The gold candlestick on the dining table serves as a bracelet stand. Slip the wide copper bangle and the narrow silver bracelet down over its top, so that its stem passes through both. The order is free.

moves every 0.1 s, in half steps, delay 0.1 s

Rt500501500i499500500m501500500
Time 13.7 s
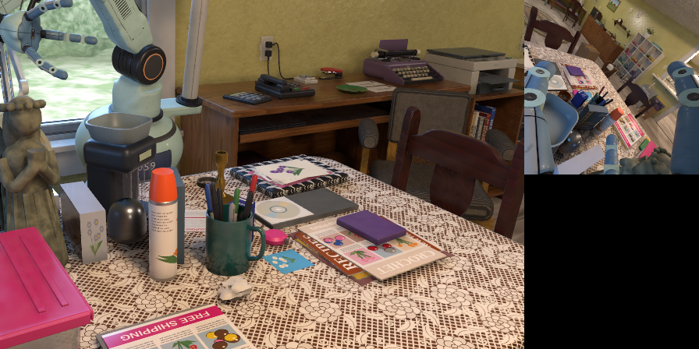C520 R404539555599507485486486402142t500418647i571541647m429541647e390497626

R506502501499500502500t500512500i490494500m510494500
R517506501499500506500
R536514503498500514500t500510499i491495499m509495499
R557522504497500523500t500507499i491495499m509495499
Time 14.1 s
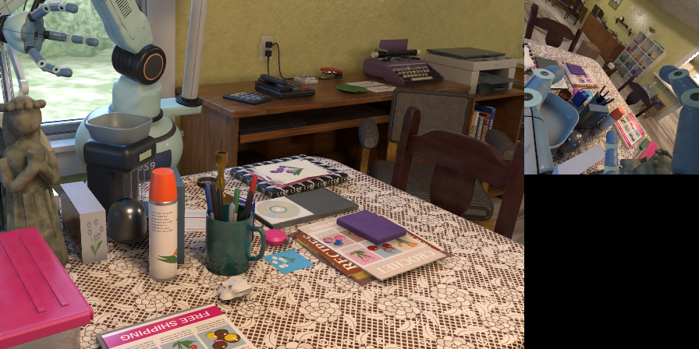C520 R406540555598510485486485402125t500429647i561535647m439535647e391496626

R575526505495502531500t500506500i490495500m510495500
R584530507493502534500t500505500i490494500m510494500
R589532507495500537500t500506500i489494500m511494500
R592534506494500539500t500507500i496497500m504497500
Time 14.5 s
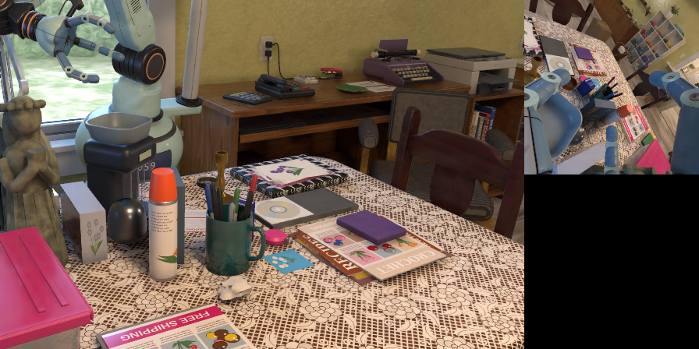C520 R423547556594531483489478403103t500437647i550529647m450529647e401490633

R589534507495502537500t500508500i496497500m504497500
R591536508495502537500t500508500i497498500m503498500
R591538508494500539500t500498500i498499500m502499500
R589540507494500539500t500507500i485492498m515492498
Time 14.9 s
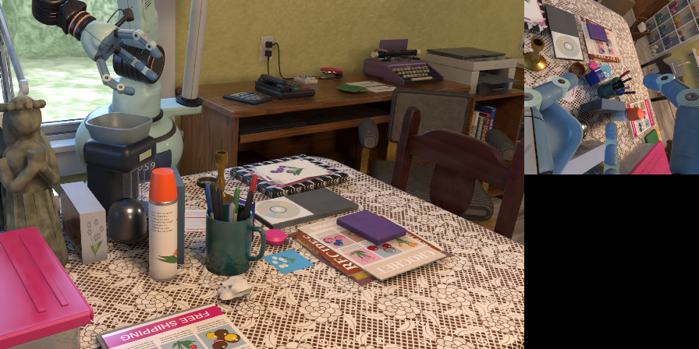C520 R443556557582554481496472404089t500446646i545526647m455526647e413484643

R585546505495502537500t500503500i499500500m501500500
R581552505495502537500t500504500
R579560504495502537500t500501500i506503501m494503501
R575566505495502537500
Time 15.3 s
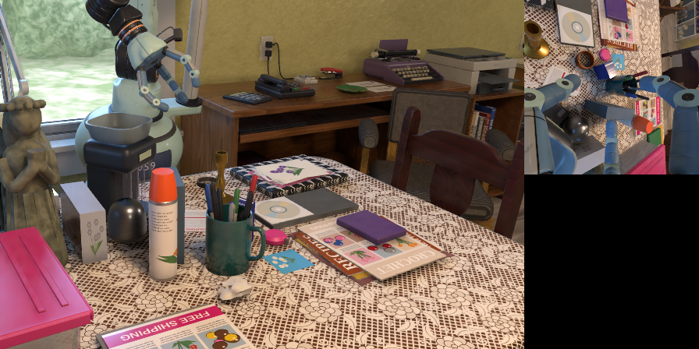C520 R461567558563574477504468405082t500449647i542524647m458524647e420482650

R570572505495502537500
R567578506493502536500
R564584504493500534500
R559588504494500532500
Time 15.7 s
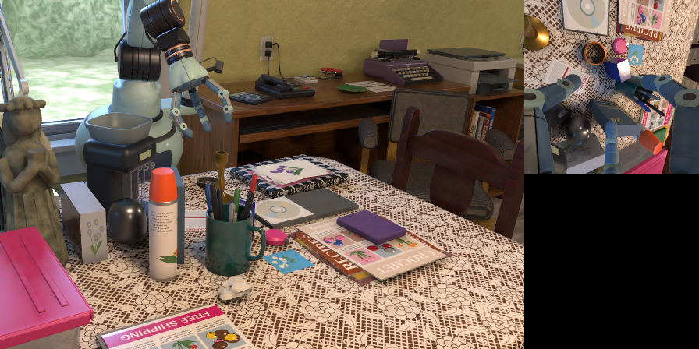C520 R476584559541587473512465407084t500450647i543525647m457525647e426484647

R555586505494500532500
R553584504493500530500
R547576503495502526500
R536562503495502522500
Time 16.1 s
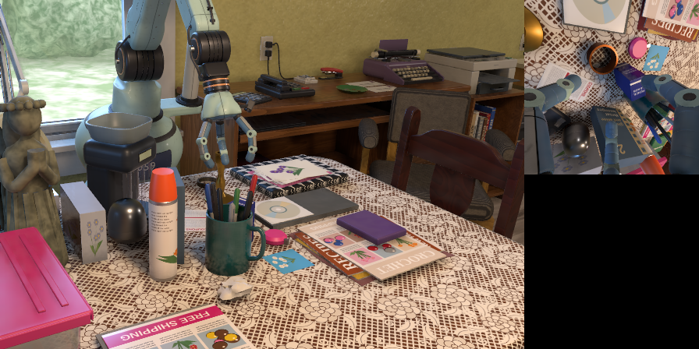C520 R487603560520593469520465408084t500450647i543525647m457525647e437491638

R525546502496500518500
R517530501498500510500
R509516500498502505500
hold
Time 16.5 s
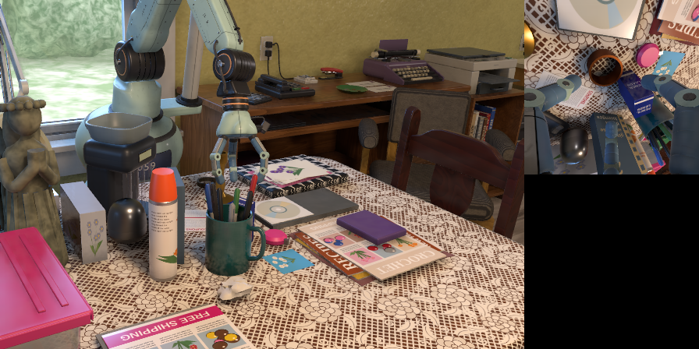C520 R492612560509594467523466409084t500450647i543525647m457525647e445497633

R499502502500500500500
R497500501
R498500499
hold
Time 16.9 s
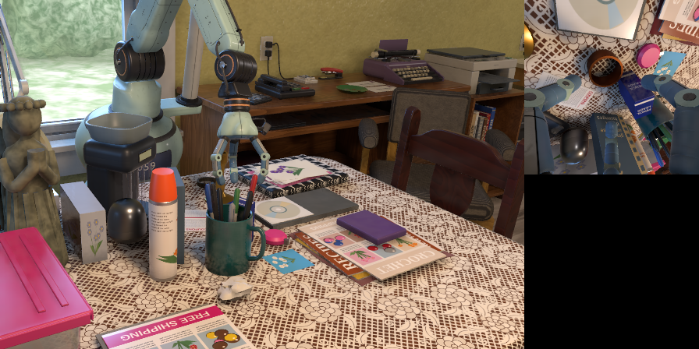C520 R492612560509594467523466409084t500450647i543525647m457525647e446498633

R501506498
R502516496
R504532491
R508546488
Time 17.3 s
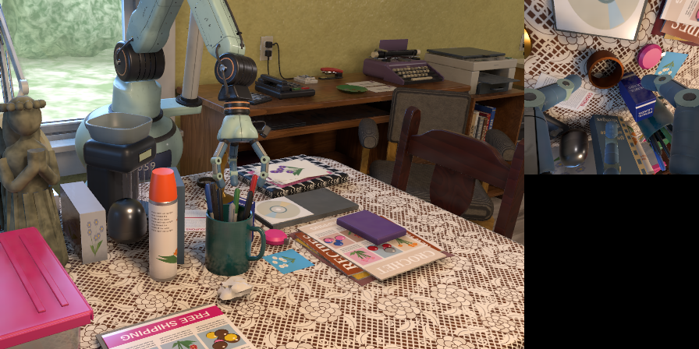C520 R493615559509594467523466409084t500450647i543525647m457525647e446499632

R507556490
R504558491
R502554495
R501548498t500501500i499500500m501500500
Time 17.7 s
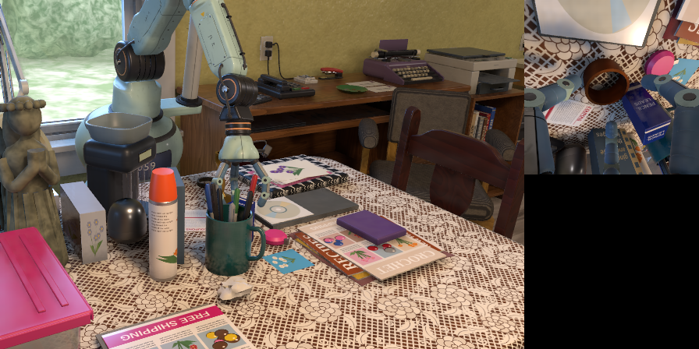C520 R494627557508594467523466409084t500450647i543525647m457525647e450505626

R499538502t500512500i490494500m510494500
R499526502
R500514500t500511500i490494500m510494500
Rt500504499i494497498m506497498
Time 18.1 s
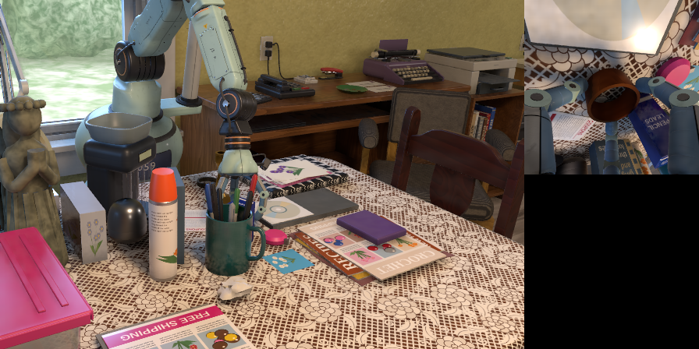C520 R494634557508594467523466409067t500459647i536521647m464521647e453510623

Rt500510498i486492496m514492496
Rt500517495i478487492m522487492
R500502500t500517495m522487492
R500496500
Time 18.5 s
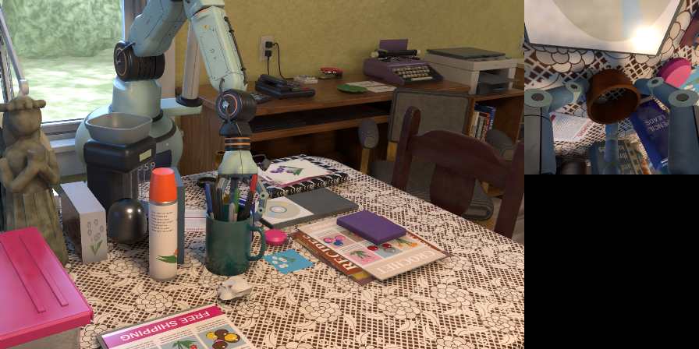C520 R494634557508594467523466409064t500460646i535520646m465520646e453510623

R500484500
R499462502m521488493
R498438505
R495422517500502500500
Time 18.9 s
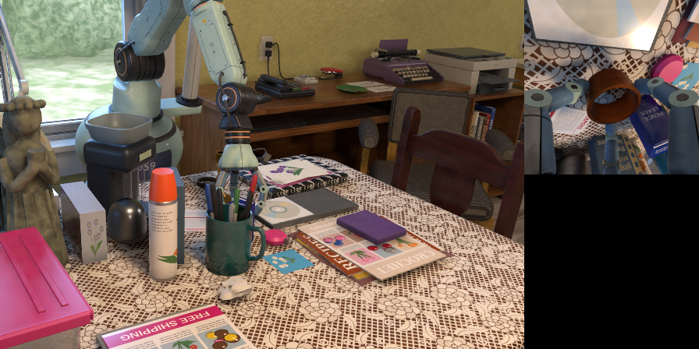C520 R494629557509594467523466409064t500461646i535520646m466520646e452508624

R490414528500504500500
R484414541502506501500
R481418553502506501500
R478430565
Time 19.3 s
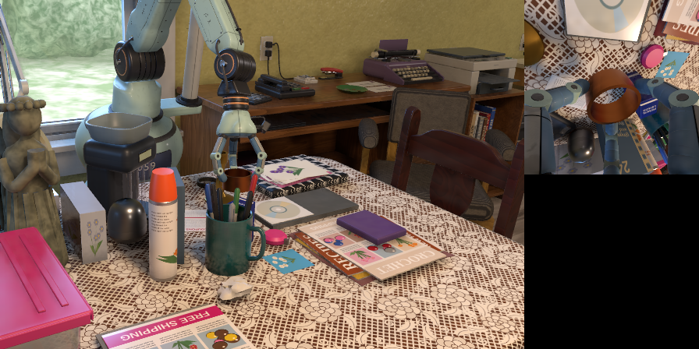C520 R491610565508594467520466408063t500461646i535520646m466520646e445496635

R473438576500506500500
R469452580
R468468582501506503500
R472482573
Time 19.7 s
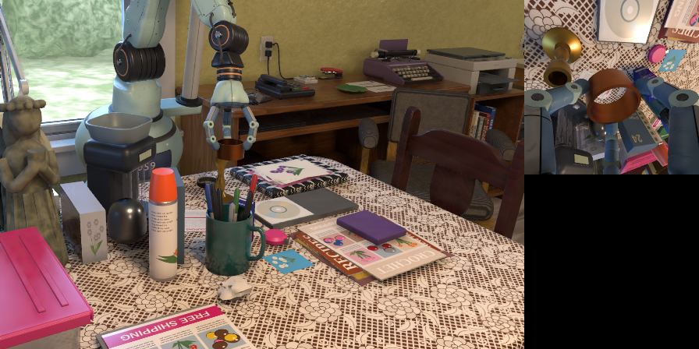C520 R485598581507594466517465408063t500461646i535520646m466520646e435485649

R477492562502504501500
R483496549
R488500532
R495500517
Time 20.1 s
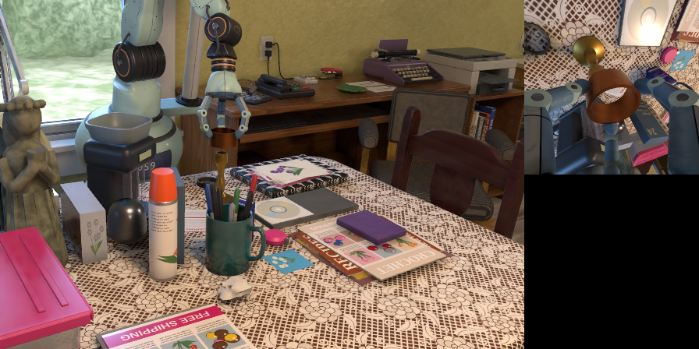C520 R480596593506594466515465407063t500461646i535520646m466520646e428481658

hold
R500500500
hold
hold
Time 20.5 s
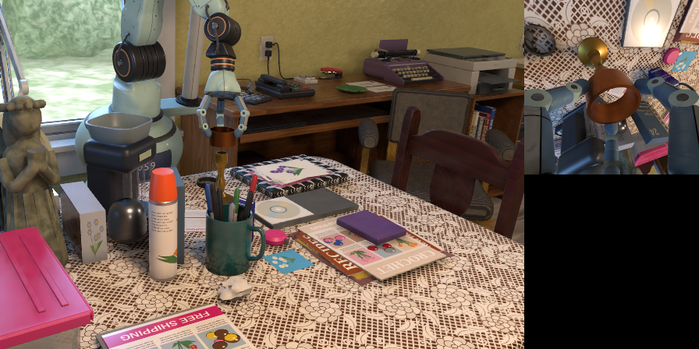C520 R479596595505594466515466407063t500461646i535520646m466520646e427480659

R500506500
R500518500
R501536498502500501500
R503556499504500502500
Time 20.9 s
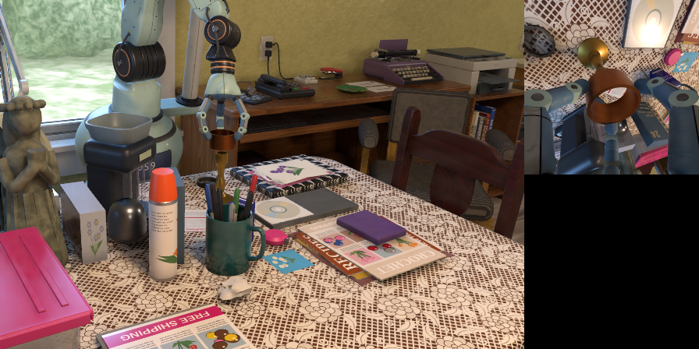C520 R480599595505594466515466407063t500461646i535520646m466520646e428481658

R503566499504500502500
R500574500
R499574502503500499500
R500574504
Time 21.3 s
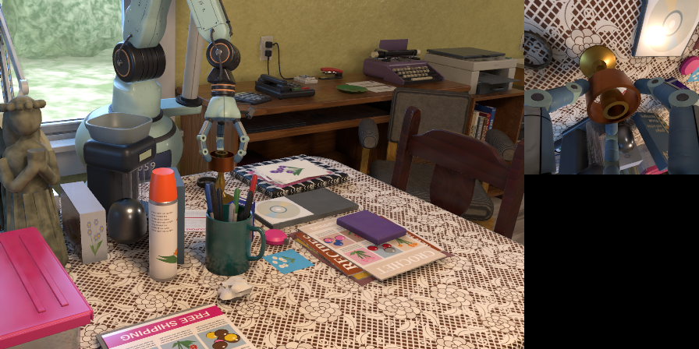C520 R480614594504595469515468406063t500461646i535520646m466520646e436485650

R500570504500500500500
R501562503
R499546502
R499530502i480487493m520488494
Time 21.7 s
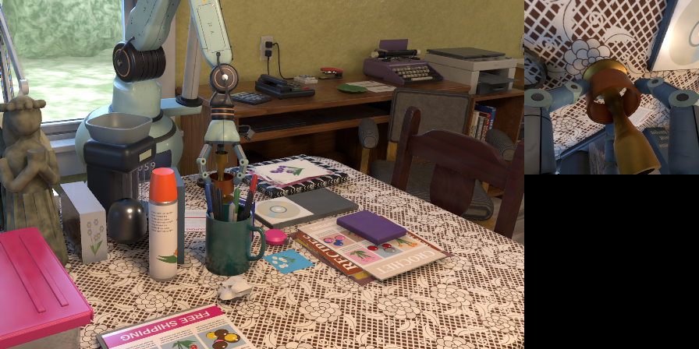C520 R480629595504595469515469406063t500461646i535520646m466520646e445492642

R499516502t500508498i490494498m510494498
R500508500t500499500i500500501m500500501
R500502500t500498500i502501500m498501500
Rt500496500i504502500m497502500
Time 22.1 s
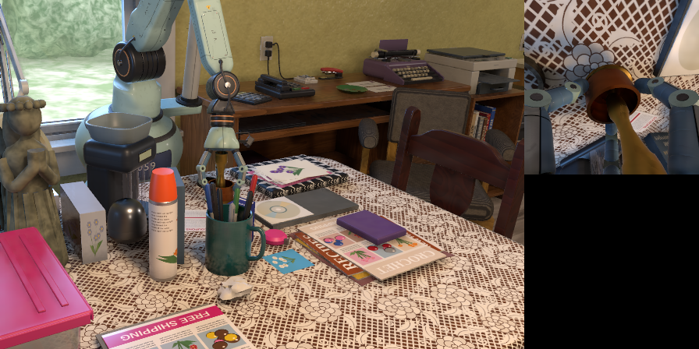C520 R480632595504595469515469406066t500459646i536521647m464520647e447495639

Rt500494500i505503499m495503499
Ri504503500m496503500
Ri502501500
hold
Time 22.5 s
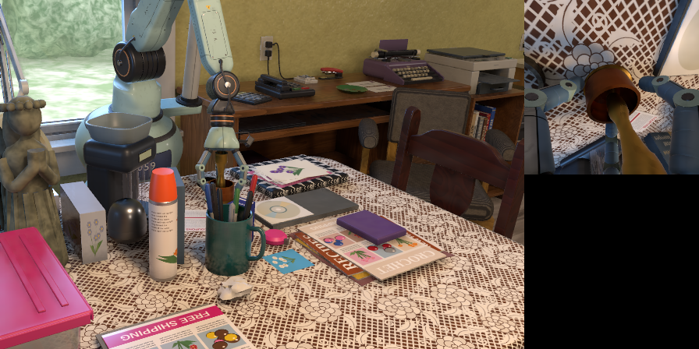C520 R480632595504595469515469406078t500453646i541523646m460523646e447495640

hold
R500486500
R500470500
R498446499502500501500
R498424499503500499500
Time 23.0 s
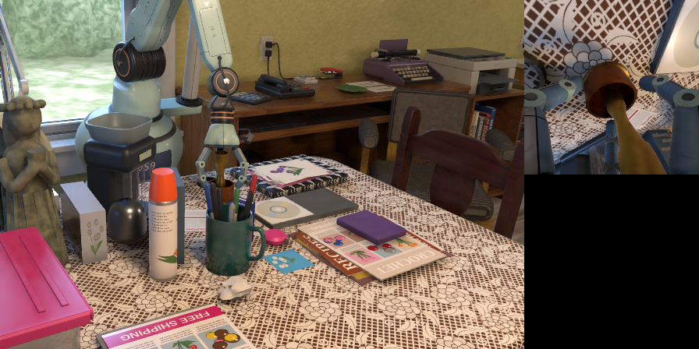C520 R480629595504595469515469406078t500453646i541523646m459524646e446493641

R497408507504500500500
R492406523504500500500
R480438555507500499500
R467480579507500499500
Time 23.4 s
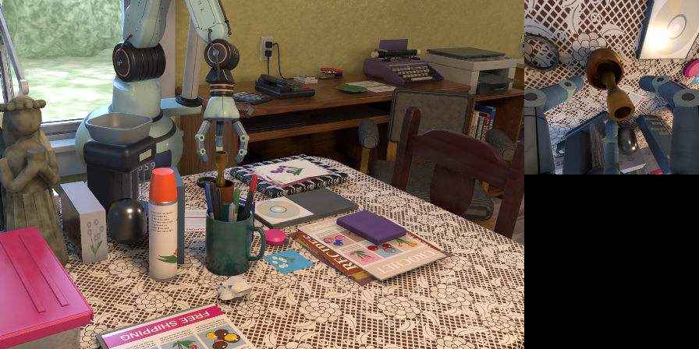C520 R479610597505596471515471406078t500453646i541523646m459524646e434484653

R465522583507500499500
R469550574
R477560557504500500500
R484554541504500500500
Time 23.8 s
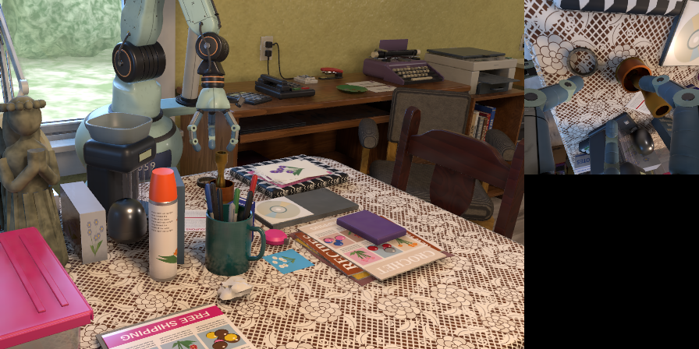C520 R472613614506597475515474404078t500453646i541523646m459524646e428481659

R489542526
R493528516
R497514507
hold
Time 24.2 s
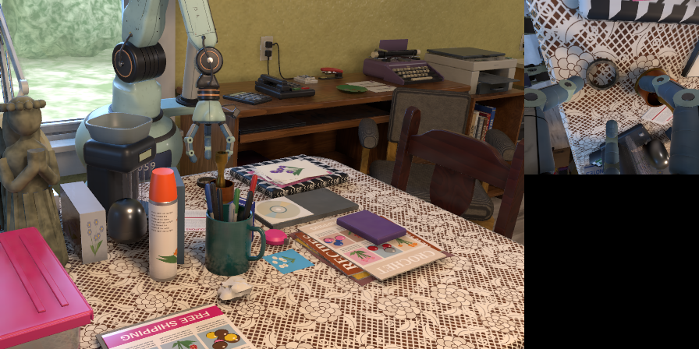C520 R469622620506597477515476404078t500453646i541523646m459524646e433483656

R500500500
hold
R500500500502500501500
R500504500504500502500
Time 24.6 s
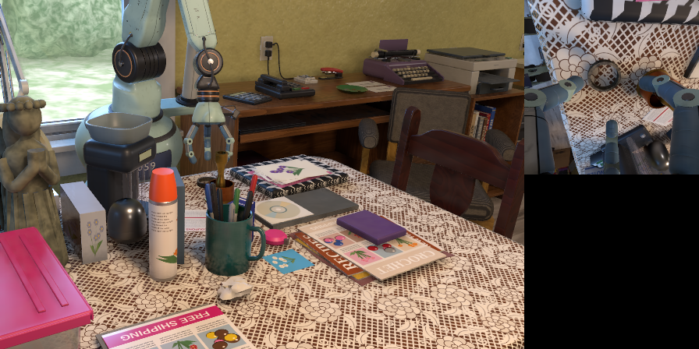C520 R469622621506597477515476404078t500453646i541523646m459524646e433483655

R501510498508500501500
R502518496514500504500
R502526496517500505500
R502534496522500505500
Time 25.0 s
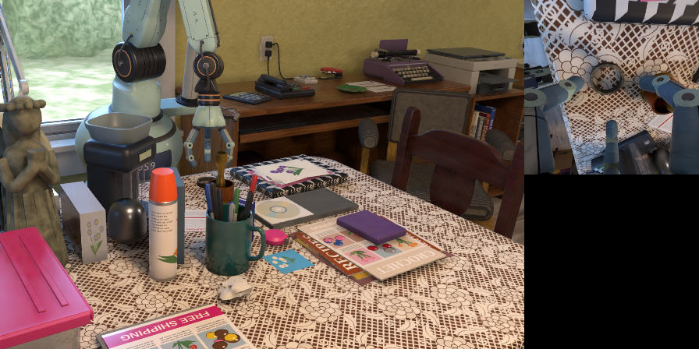C520 R469625621504599484515484402078t500453646i541523646m459524646e436484653

R502538496524500506500
R502542496520500504500
R501544498t500506500i495497500m505497500
R500536500504498500500t500512500i490494500m510494500
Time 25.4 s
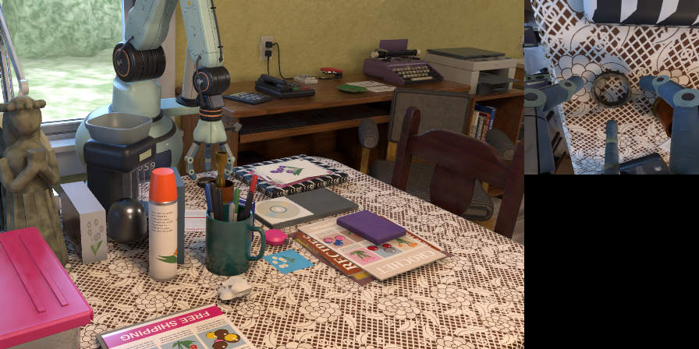C520 R470634620500600499515499401078t500453646i541523646m459524646e443490644

R499522502t500512500i490494500m510494500
R500510500i494497500
Rt500504499i493497498m506496498
Rt500510497i485492495m514492495
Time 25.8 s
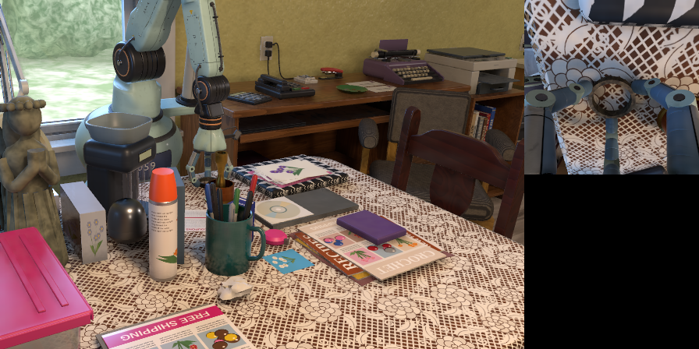C520 R470638620500600500516500401057t500465646i532518647m468519647e446494640

Rt500517495i478487492m522487492
R500498500t500517495i479488492m522488492
R500486500m521488492
R500472500
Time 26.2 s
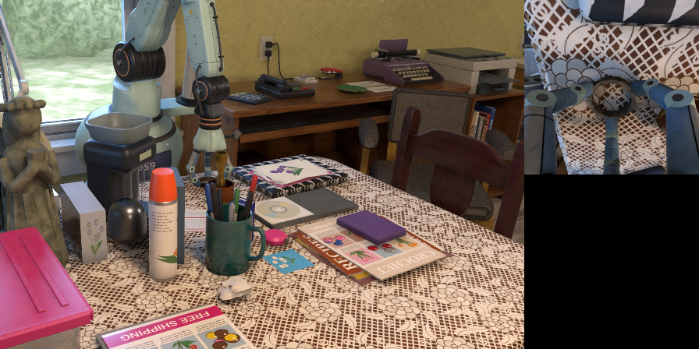C520 R470638620500600500516500401052t500466646i530517646m470517646e446494640

R502450496498502499500
R503430493495502498500
R505412485490502493500
R508404477487502490500
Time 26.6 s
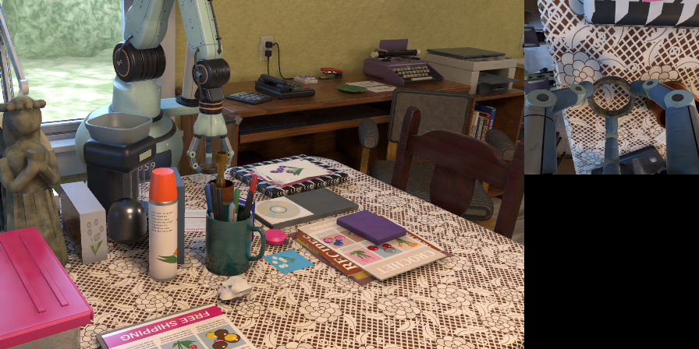C520 R470625619502600497515497401052t500466646i530517646m470517646e439488647

R512406464486504487500
R517412453486504487500
R522428442484504486500
R526444433484504486500
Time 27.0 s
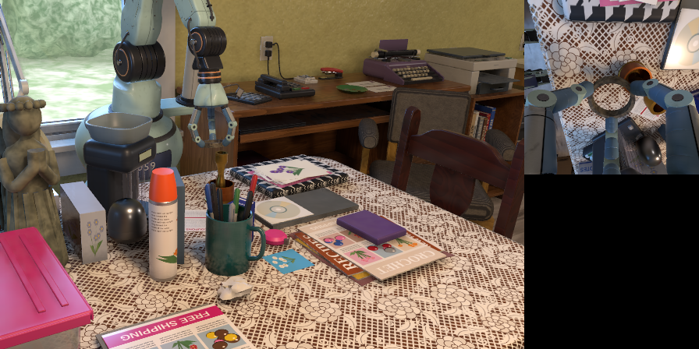C520 R473605610511598487512485402052t500467646i530517646m470517646e426480660

R526462433485502489500
R522480442489502491500
R515492456492502494500
R510498474495502498500
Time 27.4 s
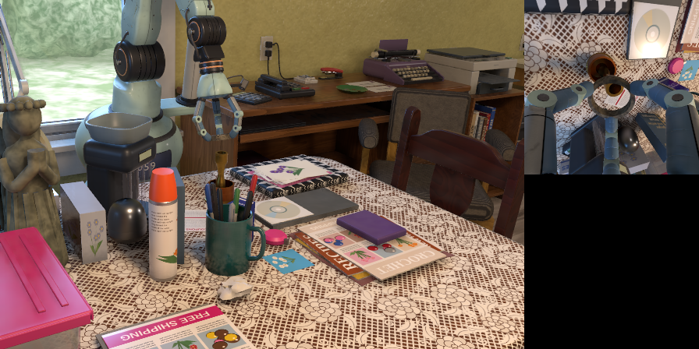C520 R478598597519596478508476403051t500467646i530516646m470517646e425480660

R506500487496500498500
hold
hold
hold
R500508500504500502500
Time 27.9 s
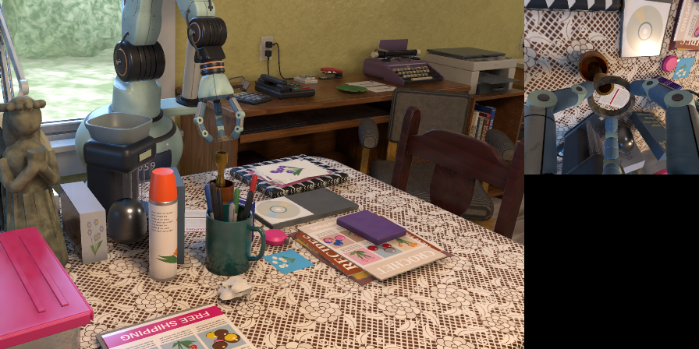C520 R479598594520595475508474404051t500467646i530516646m470517646e426480659

R500518500506500505500
R502532496509500509500
R502544496514500513500
R502556495519500517500
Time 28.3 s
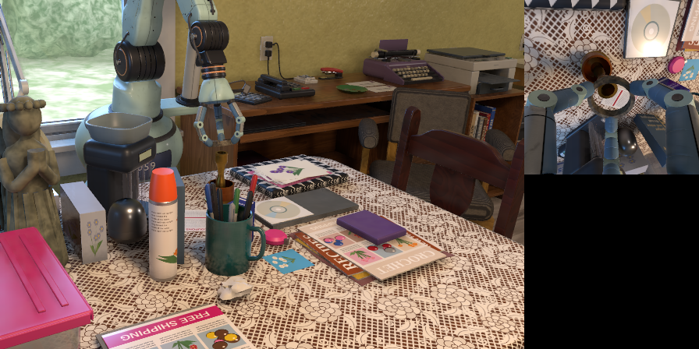C520 R479602594516597480509478403051t500468646i530516646m470516646e429482655

R505562494522500519500
R502562495521500516500m521490492
R498558495514500513500
R494552495509500509500
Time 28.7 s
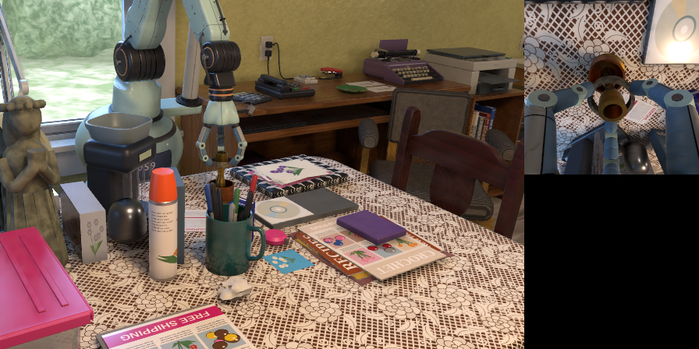C520 R480615593504600495511494401050t500468646i530516646m470516646e439489643

R493546497506500505500
R495534498
R498522499t500510497i484492495m516492495
R500510500t500503499i494497499m506497499
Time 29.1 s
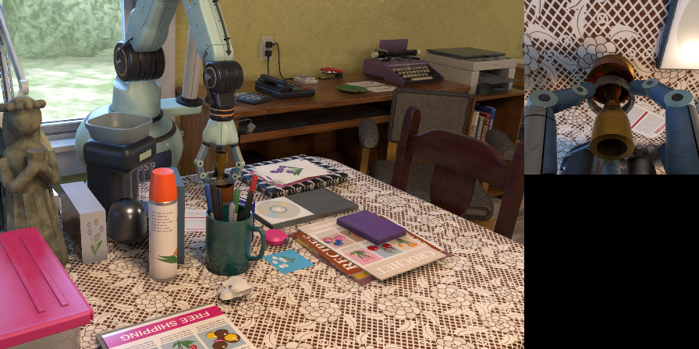C520 R478625593499600500511500401050t500468646i530516646m471517646e444495636

Rt500499500i501501500m499501500
Rt500497500i502502500m497502500
Rt500495500i504502500m496502500
Rt500490500i508505500m492504500
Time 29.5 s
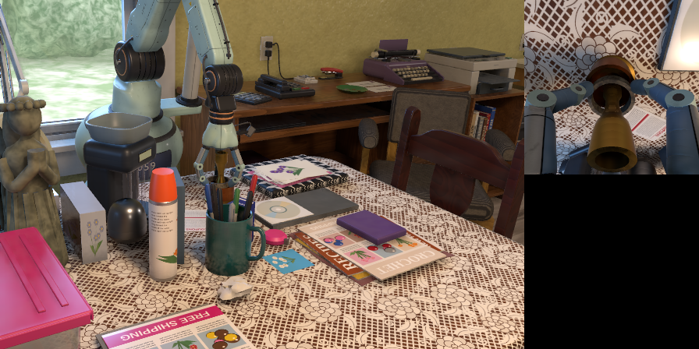C520 R478626593499600500511500401055t500466646i532517646m468518646e444496635

Ri506504500m494503500
hold
hold
Rt500499501
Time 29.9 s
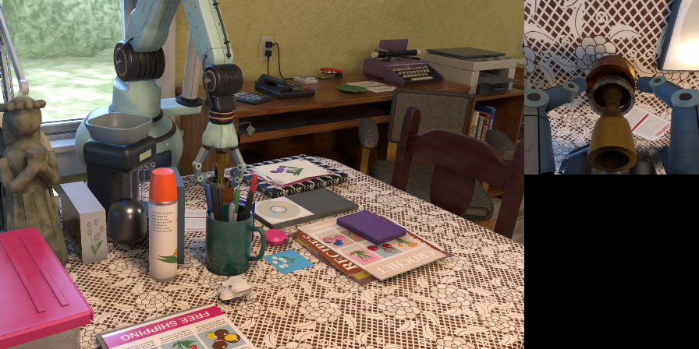C520 R478626593499600500511500401071t500457646i538521646m462521646e444496635

hold
hold
hold
hold
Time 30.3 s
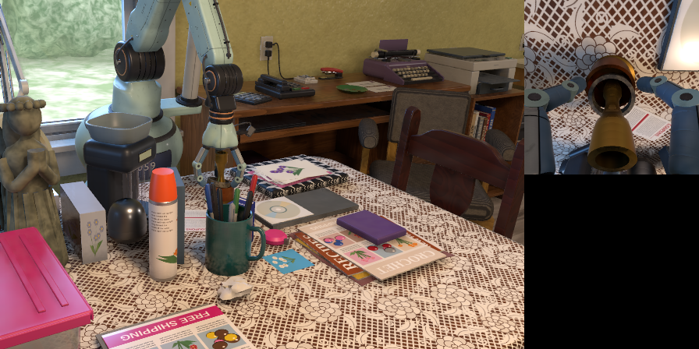C520 R478626593499600500511500401072t500456647i538522646m462521646e444496635

R500490500t500491500i508505501m492505501
R499474502498500499500t500481500i516510501m484510501
R499454502495500496500i515509500m485509500
R498436499494500495500
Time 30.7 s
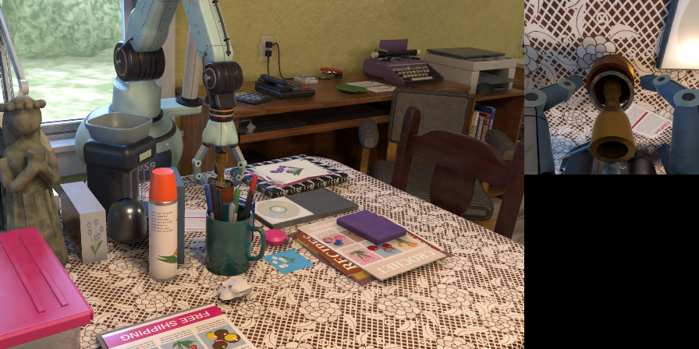C520 R478624593499600499511499401089t500447647i545526647m455526647e443494636

R497420501494500495500
R495408506492500492500
R488406517489500491500
R481408524486500487500
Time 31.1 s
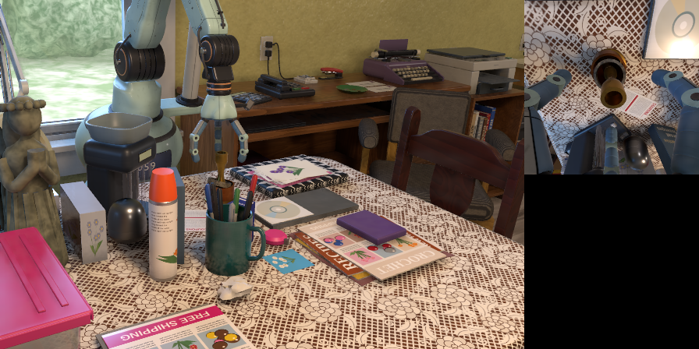C520 R478607593504600494510493401109t500437647i554531647m446531646e434486647

R475414531484500486500
R475422531484500486500
R480436526487500490500
R483450519491500491500
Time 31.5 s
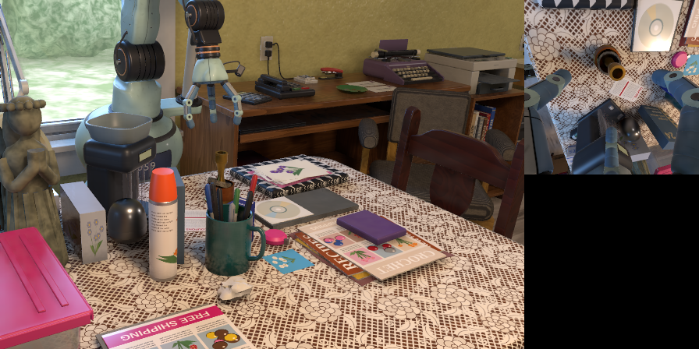C520 R473587599515597482509480402110t500437647i554531647m446531646e419478667

R488466512494500495500
R491478509495500496500
hold
hold
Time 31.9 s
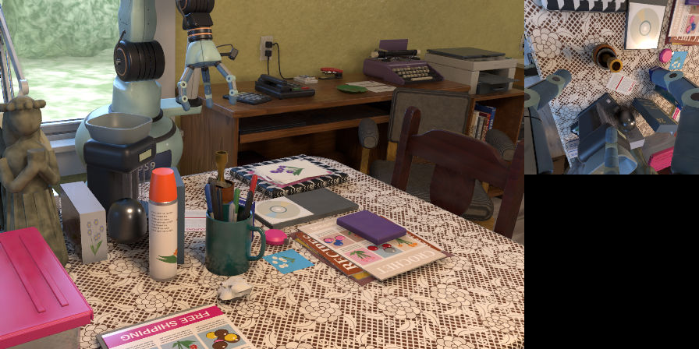C520 R470579602520595476508474404110t500437647i554531646m446531646e412476677

hold
hold
hold
R500498500
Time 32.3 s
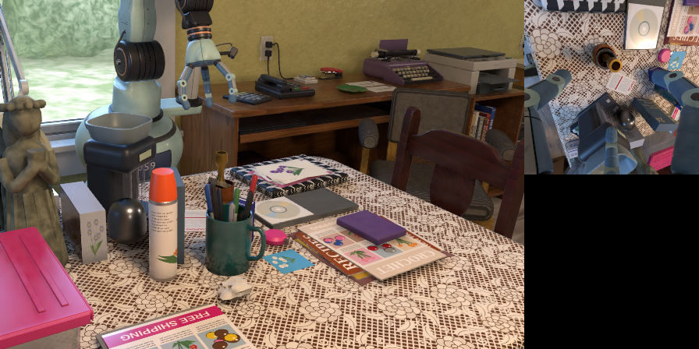C520 R470579602520595476508474404110t500437647i554531646m446531646e411476677

hold
hold
hold
hold
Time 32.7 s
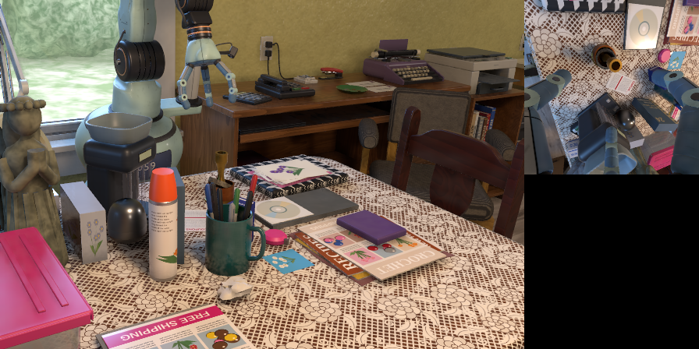C520 R470579602520595476508474404110t500437647i554531647m446531646e411476677

hold
hold
hold
hold
